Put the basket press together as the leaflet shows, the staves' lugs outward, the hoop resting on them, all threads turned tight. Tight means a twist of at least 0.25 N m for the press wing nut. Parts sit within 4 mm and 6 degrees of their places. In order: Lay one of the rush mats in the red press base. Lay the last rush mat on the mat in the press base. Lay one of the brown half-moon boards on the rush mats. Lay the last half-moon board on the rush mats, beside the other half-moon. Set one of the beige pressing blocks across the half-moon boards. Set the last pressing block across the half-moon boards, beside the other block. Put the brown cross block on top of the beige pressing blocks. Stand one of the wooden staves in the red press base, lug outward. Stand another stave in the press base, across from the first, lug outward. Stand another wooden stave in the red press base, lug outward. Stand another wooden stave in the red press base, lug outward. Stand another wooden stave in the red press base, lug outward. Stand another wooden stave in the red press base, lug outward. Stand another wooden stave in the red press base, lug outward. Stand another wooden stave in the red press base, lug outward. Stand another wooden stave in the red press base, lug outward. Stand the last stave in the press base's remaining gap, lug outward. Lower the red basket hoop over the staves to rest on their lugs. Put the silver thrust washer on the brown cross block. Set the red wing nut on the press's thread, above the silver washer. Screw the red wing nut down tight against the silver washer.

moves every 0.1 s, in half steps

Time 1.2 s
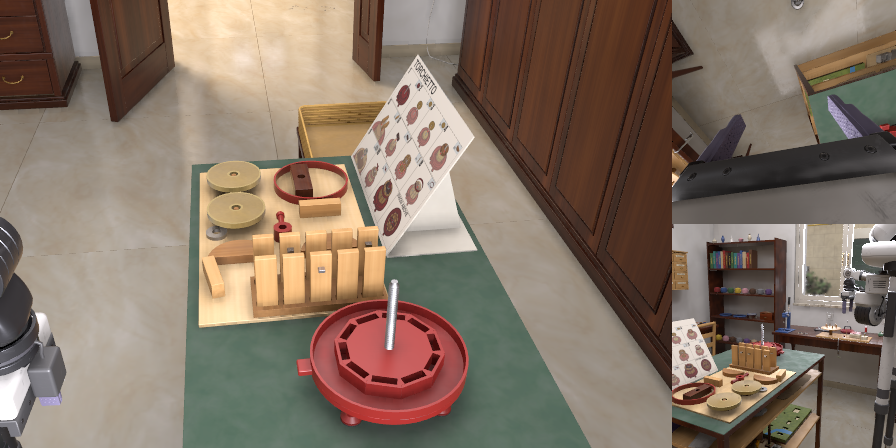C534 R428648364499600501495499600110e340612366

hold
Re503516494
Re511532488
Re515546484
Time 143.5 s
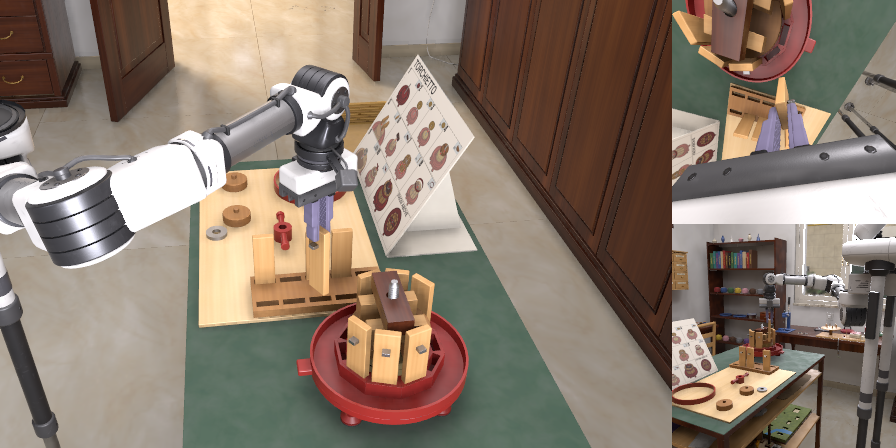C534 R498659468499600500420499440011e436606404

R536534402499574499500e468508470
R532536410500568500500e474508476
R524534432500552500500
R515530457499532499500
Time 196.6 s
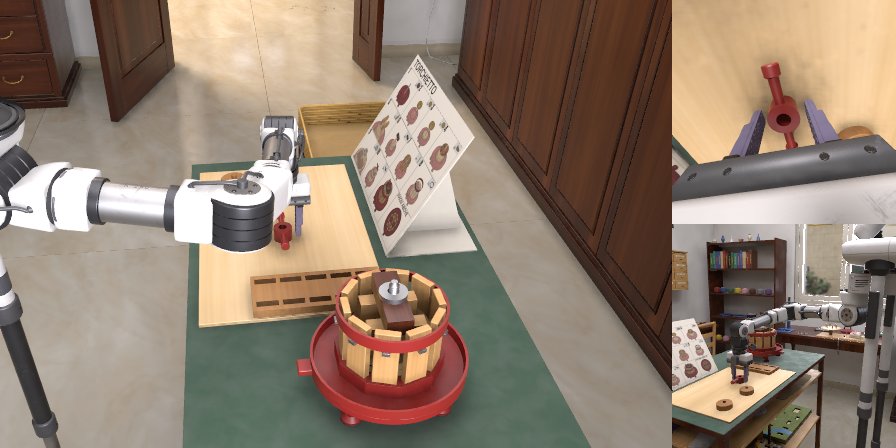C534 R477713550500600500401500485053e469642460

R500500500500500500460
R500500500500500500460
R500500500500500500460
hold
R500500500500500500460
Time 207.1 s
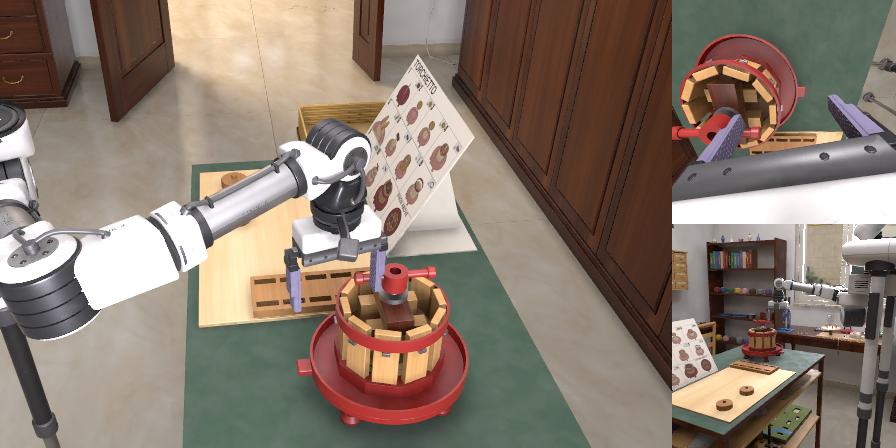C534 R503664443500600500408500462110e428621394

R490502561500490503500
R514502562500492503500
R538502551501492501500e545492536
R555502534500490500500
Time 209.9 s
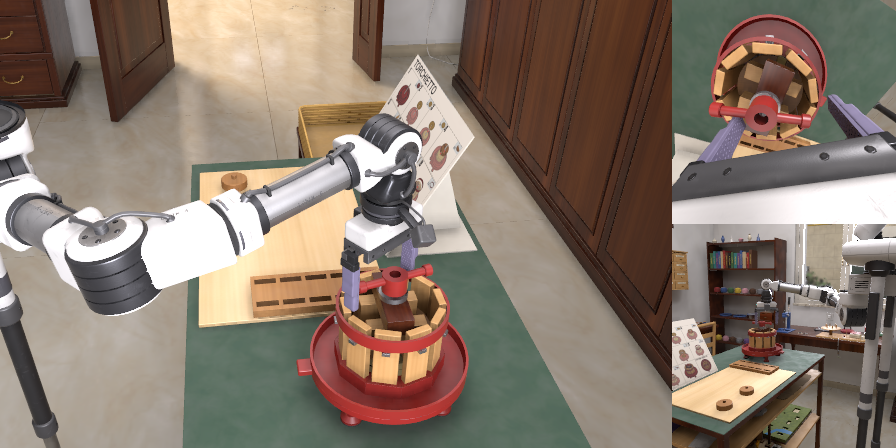C534 R521666448499600500429499429110e442623405

R527502435500492500500
R503502432500490500500e478500480
R476500437499492499500
R457500452499492499500
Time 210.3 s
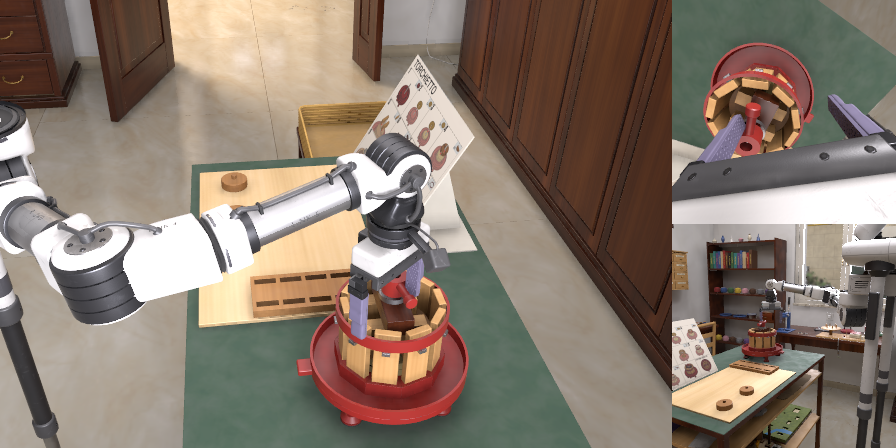C534 R520666435499600500434499425110e439623402

R442500474500492500500
R438500497501492501500
R444500525501490501500e465496476
R458500546500490500500
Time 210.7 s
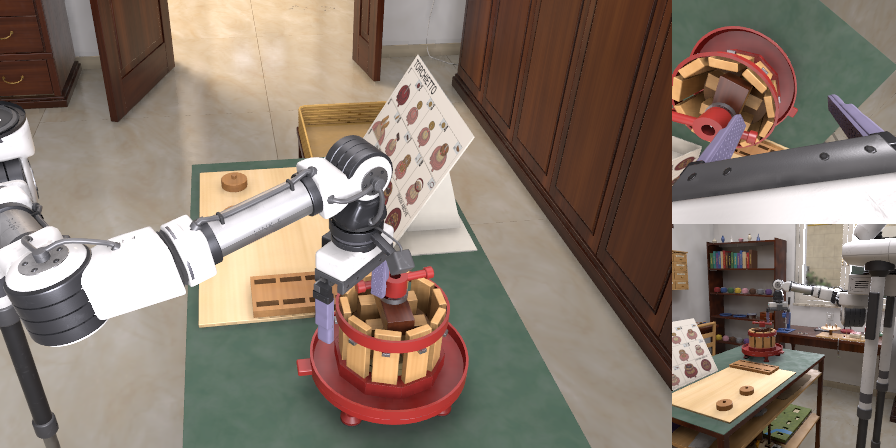C534 R508666436499600500439500421110e430624394

R478502559500490500500
R503502562501492501500
R529502557501490501500
R550502546500490500500
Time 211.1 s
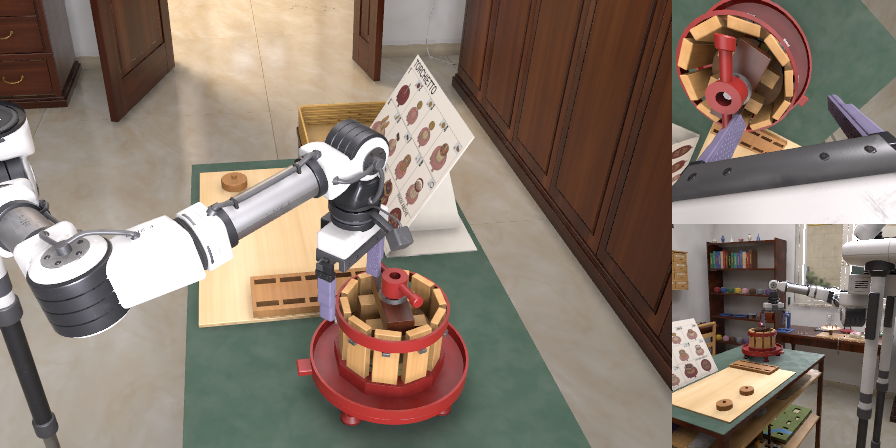C534 R510666448499600500444500417109e434624398

R565502524500490500500e551494545
R569502499500492500500e544496541
R561500472500492500500e527498527
R546502456500492497500e515500514
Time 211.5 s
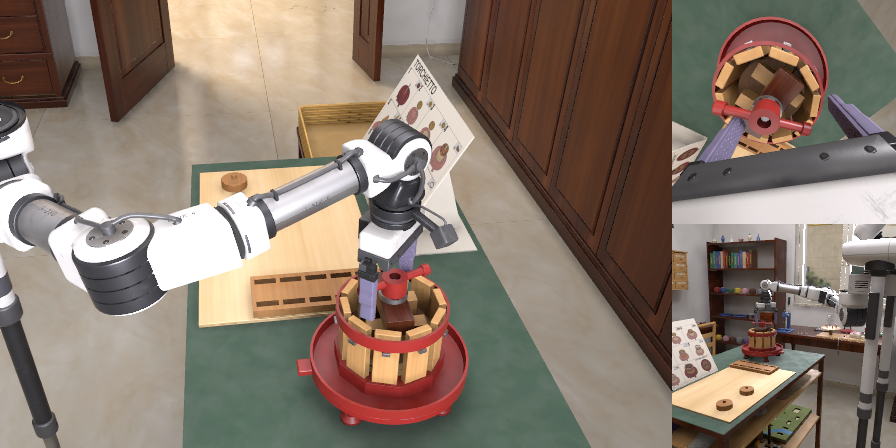C534 R523667446498600500450499413110e444624406

R528500463500494497500
R511500488
R499502518
R496504540
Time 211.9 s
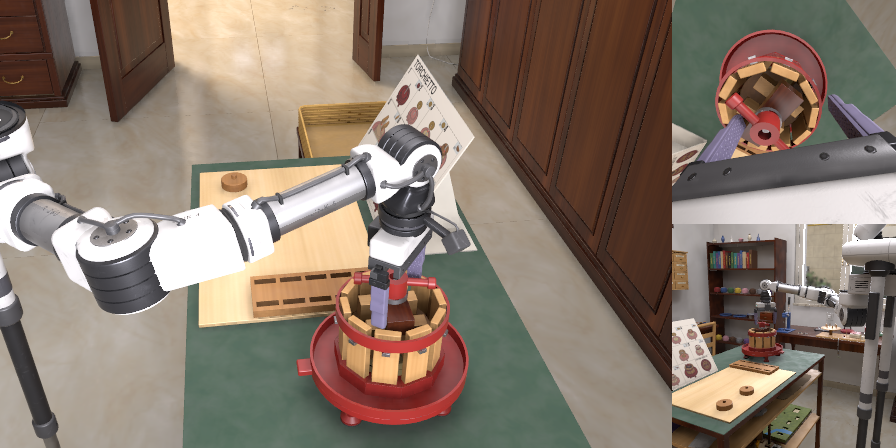C534 R525667446499600500452500412110e444624407

R495504550
R495504547
R496504531
R498502511
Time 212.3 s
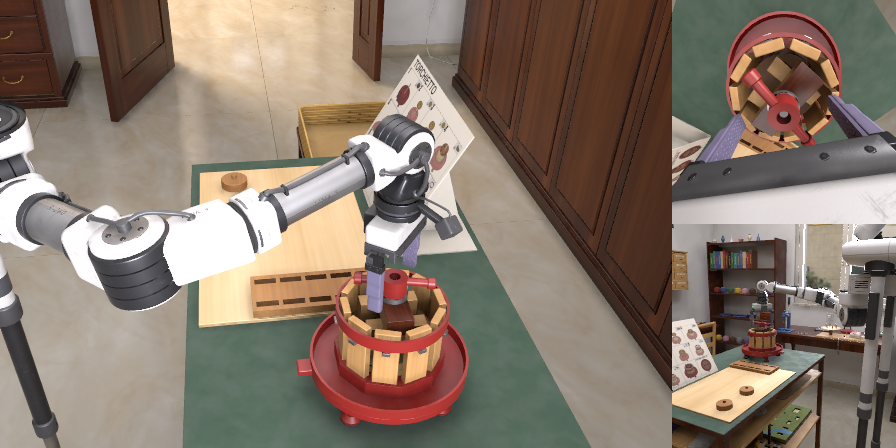C534 R524668454499600500452500412110e447625409

hold
hold
R500500500500508500460
R501500499500514500460e497490500
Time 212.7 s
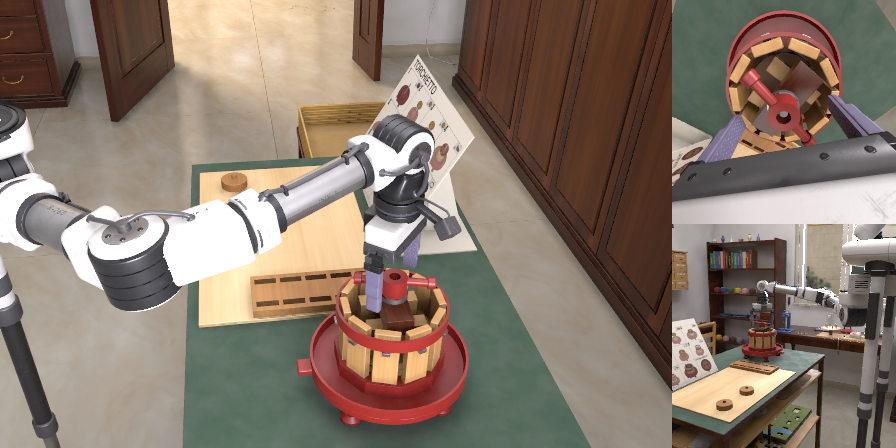C534 R524668454499600500448500414110e447625409

R501500499500512500460
hold
R500500500
R500500500500500500460
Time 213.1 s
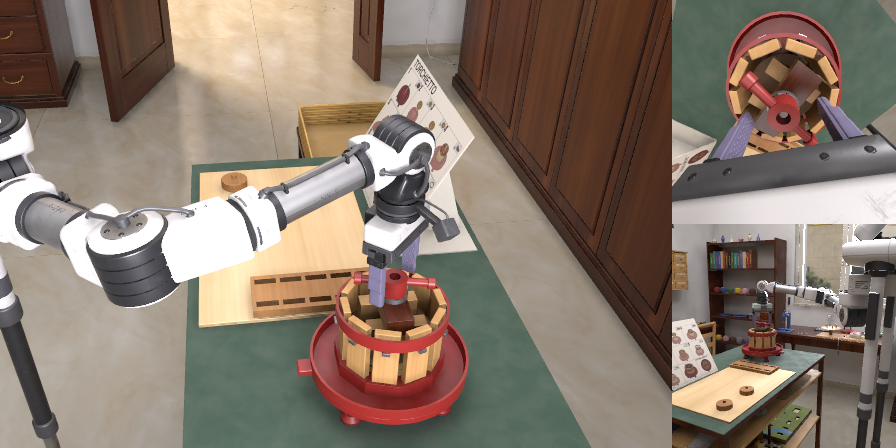C534 R524668453499600500445500416077e447623409

R500500500500500500460
R500500500500500500460
R500500500500500500460
R500500500500500500460
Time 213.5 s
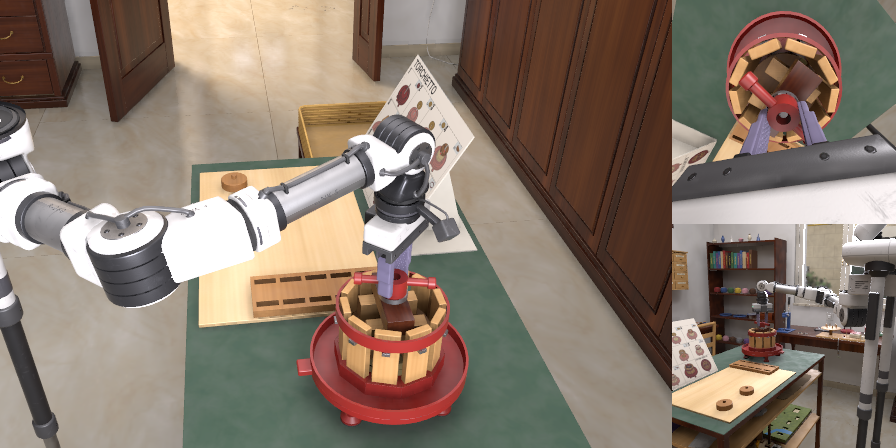C534 R524668453499600500445500416036e447623409

R500500500500500500464
R500500500500504500500
R500500500500526500500
R500500500500552500500
